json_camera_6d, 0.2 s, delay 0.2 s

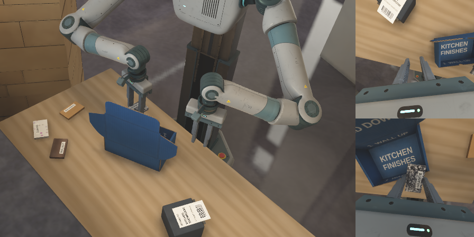R -170 -42 1576, -10 68 73, -68 -58 45, 55. L 79 78 1391, -10 68 72, -92 -34 19, 34. Base. Camera 1262, 10 -68 -72
{"right": {"position": [-0.170, -0.042, 1.576], "rotation": [-0.728, 0.447, -0.520, -0.678, -0.583, 0.448], "gripper": 0.055}, "left": {"position": [0.079, 0.078, 1.391], "rotation": [-0.372, 0.649, -0.664, -0.923, -0.336, 0.188], "gripper": 0.034}, "base": [0.000, 0.000, 0.000]}

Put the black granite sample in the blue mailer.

{"right": {"position": [-0.105, 0.045, 1.519], "rotation": [-0.414, 0.629, -0.658, -0.905, -0.364, 0.221], "gripper": 0.045}, "left": {"position": [0.079, 0.079, 1.391], "rotation": [-0.372, 0.649, -0.664, -0.923, -0.337, 0.188], "gripper": 0.034}, "base": [0.000, 0.000, 0.000]}
